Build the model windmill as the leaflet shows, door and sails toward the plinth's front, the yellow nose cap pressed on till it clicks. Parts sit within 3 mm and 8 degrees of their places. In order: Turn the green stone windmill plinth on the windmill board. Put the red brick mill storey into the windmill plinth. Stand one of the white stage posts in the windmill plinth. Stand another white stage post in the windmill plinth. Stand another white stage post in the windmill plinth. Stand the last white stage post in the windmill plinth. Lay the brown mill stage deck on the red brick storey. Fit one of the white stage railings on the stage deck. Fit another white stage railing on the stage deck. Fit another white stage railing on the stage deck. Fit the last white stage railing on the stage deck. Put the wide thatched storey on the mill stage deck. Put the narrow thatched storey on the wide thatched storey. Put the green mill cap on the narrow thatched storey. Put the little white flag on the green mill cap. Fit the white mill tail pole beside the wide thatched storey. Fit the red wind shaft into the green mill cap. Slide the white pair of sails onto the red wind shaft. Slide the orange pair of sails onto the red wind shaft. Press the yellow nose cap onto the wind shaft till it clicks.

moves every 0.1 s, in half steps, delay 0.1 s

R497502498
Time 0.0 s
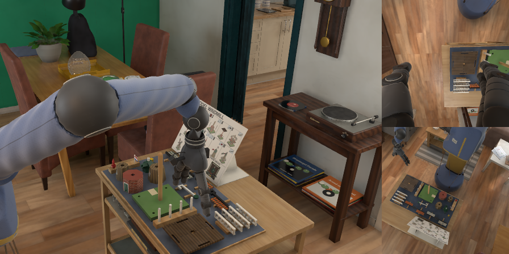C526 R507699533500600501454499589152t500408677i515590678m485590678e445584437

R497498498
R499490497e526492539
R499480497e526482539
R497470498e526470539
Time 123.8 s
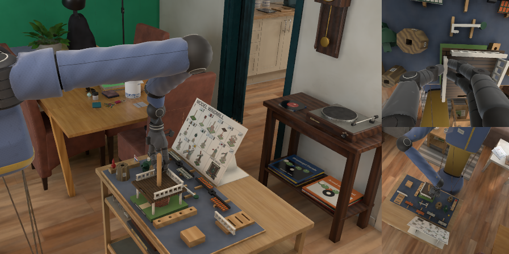C526 R471747647502600494554494416004t500486676i515513678m485513678e502596572

hold
Rt500506498i500495499m500495499
Rt500501500i500499500m500499500
Rt500498500i500502500m500501500
Rt500497500i500503500m500503500
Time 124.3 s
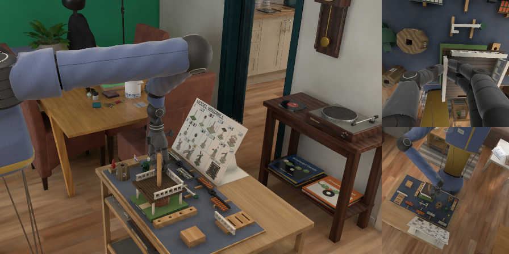C526 R471747647502600494554494416006t500485677i515513678m485514678e502596572

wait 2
Rt500499500i500502500
Rt500499500m500501500
R497490501t500499500
R497480501t500499500
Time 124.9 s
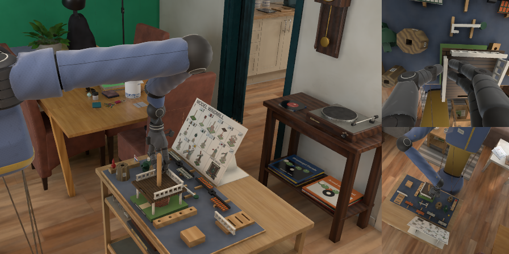C526 R471747647502600494554494416012t500482676i515517678m485516678e502596572

R503466502500502500500t500499500
R515454502500506500500
R540454508500518500500
R575464515502532501500
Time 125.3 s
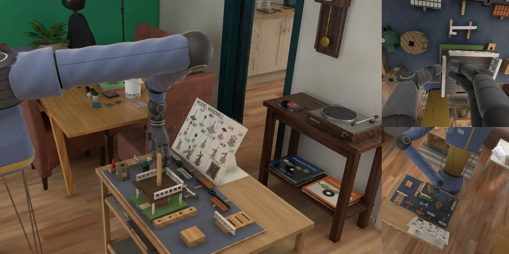C526 R473741647502600494553494415013t500481676i515517678m485517678e502592570

R601478514502542501500
R610488508500546500500e508506475
R603494492500548500500
R590500470501548498500
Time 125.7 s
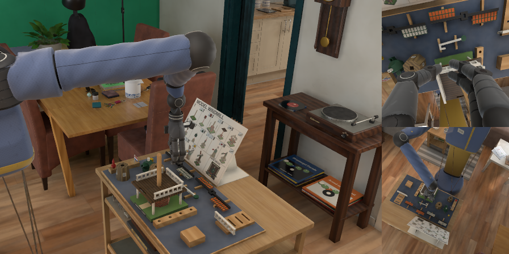C526 R493736650499600494527495404013t500481676i515517678m485517678e504591563

R577510442501546498500
R569518420500546500500
R564524405498546499500
R563528400498548499500e515526418
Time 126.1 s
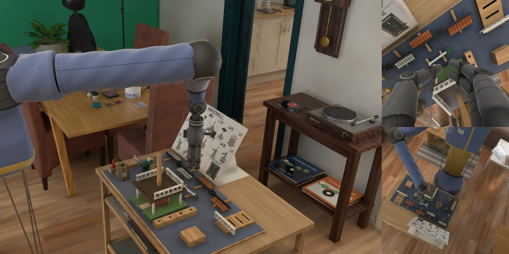C526 R511738639497600495492494400013t500481676i515517678m485517678e508595550

R560528401498548499500
R559526402498546499500
R558530400498546499500
R561528399498548499500
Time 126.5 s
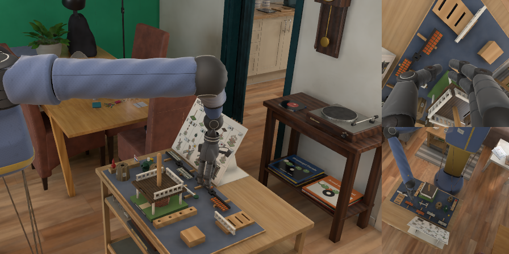C526 R525745617495600495458493410013t500481676i515517678m485517678e511601531

R561526399497548501500e502526431
R560526401497546501500
R557528406497544501500
R551534416497540498500
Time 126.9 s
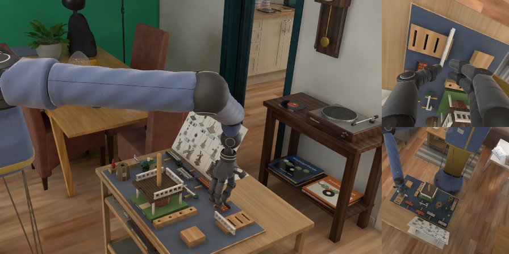C526 R539751595492600495429491430013t500481676i515517678m485517678e511606514

R534538439497528498500
R515536472498512499500
R500528496
hold
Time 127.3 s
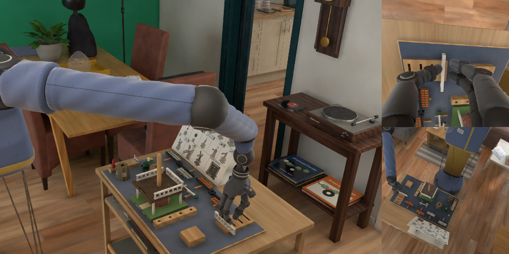C526 R547760581490599495416489447013t500481676i515517678m485517678e510612507

hold
hold
hold
R498506499500502500500
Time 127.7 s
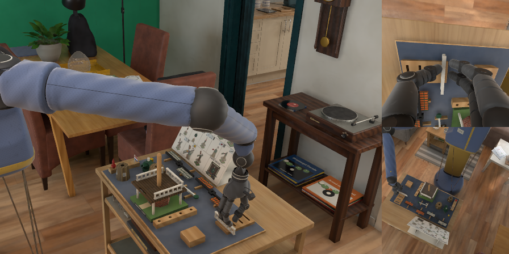C526 R547762582491599495416490447013t500481676i515517678m485517678e510613507

R500516500
R497522501
R496522502
R497516501
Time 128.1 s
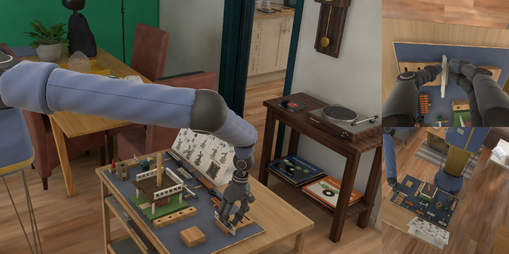C526 R547765581490599495416489447013t500481676i515517678m485517678e510615509

R498508499
R497502498
hold
R497498501
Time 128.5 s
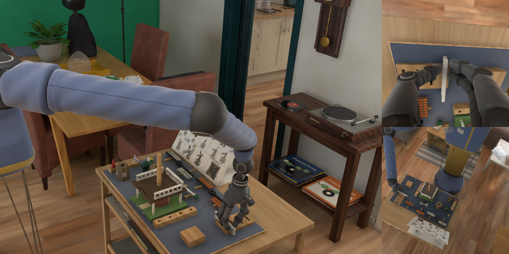C526 R548768582491599495416489447013t500481676i515517678m485517678e510617510

Re500498512
hold
hold
Rt500504500i500496500m500496500
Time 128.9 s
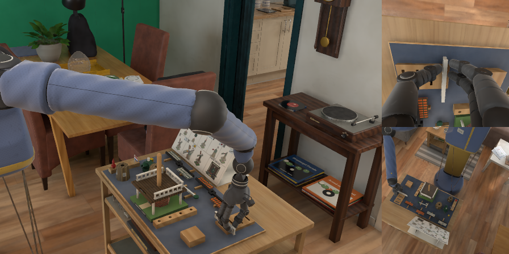C526 R548768581491599495416490447013t500481676i515517678m485517678e510616510

Ri500495500m500495500
Rt500505500i500495500m500495500
Rt500505500i500494500m500495500
Rt500502499i500498499m500498499
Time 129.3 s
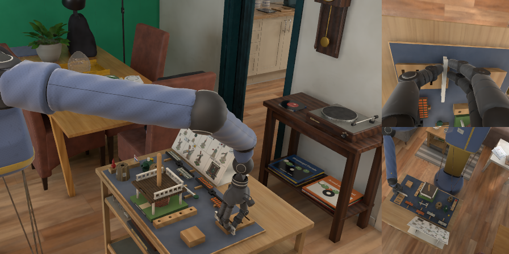C526 R548768582491599495416490447007t500484677i515514678m485514678e510616510

R497496501t500506497i500495497m500494497
Rt500511495i500491496m500491496
Rt500513494i500491496m500491496
R497494501
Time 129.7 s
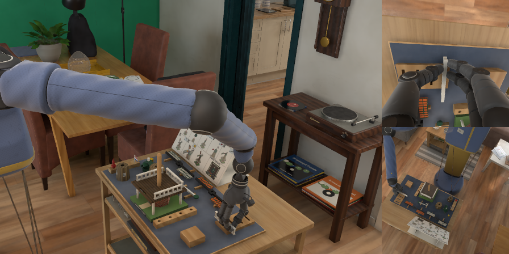C526 R548768582491599495416490447005t500485676i515513678m485512678e510616510

R497482501i500491497m500491497
R495466501
R481444500m500490496
R462428501
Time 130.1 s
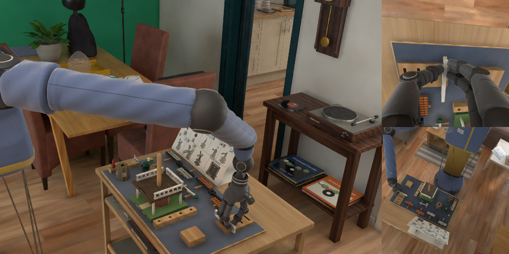C526 R547765582491599495416490447004t500486676i515512678m485512678e510615509

R431426505
R407432511500498500500
R397436512
R393436510501498503500e494472471
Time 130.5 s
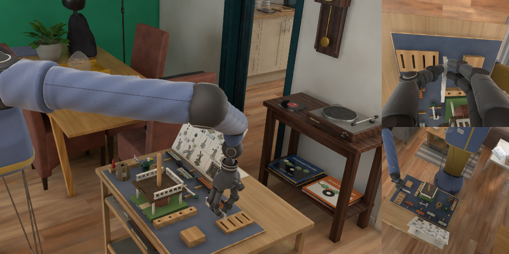C526 R535751583492600496416491447004t500486676i515512678m485512678e509607500

R392436512e496470476
R393436510
R392436512
R392434512501500503500
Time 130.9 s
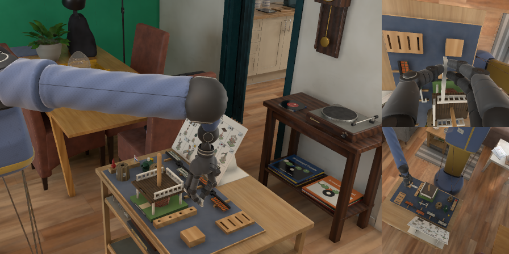C526 R512737585492600497416491446004t500486676i515512678m485512678e507600494

R394436513501498503500
R395440511e500474504
R399456521
R405476529501500503500
